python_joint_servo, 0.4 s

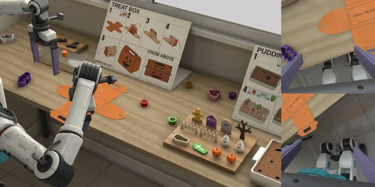R joints 49 95 -14 121 -49 95 -114, 307 -301 170, 12 46 -88, -43 -78 -46, 128. L joints 111 24 -85 92 -70 103 -109, 433 80 145, 0 0 -100, 0 -100 0, 128. Torso joints 220. Base. Camera -419 -1366 1111, 57 60 -56, 72 -69 0
right.servo_j([0.850, 1.657, -0.251, 2.108, -0.854, 1.658, -1.991])
right.gripper.move(0.128)
left.servo_j([1.935, 0.422, -1.476, 1.607, -1.222, 1.793, -1.899])
left.gripper.move(0.128)
torso.move(0.220)
base.move(0.000, 0.000, 0.000)

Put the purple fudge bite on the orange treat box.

right.servo_j([1.176, 1.419, -0.553, 2.106, -0.905, 1.738, -1.928])
left.servo_j([1.932, 0.423, -1.478, 1.610, -1.225, 1.790, -1.899])
torso.move(0.222)
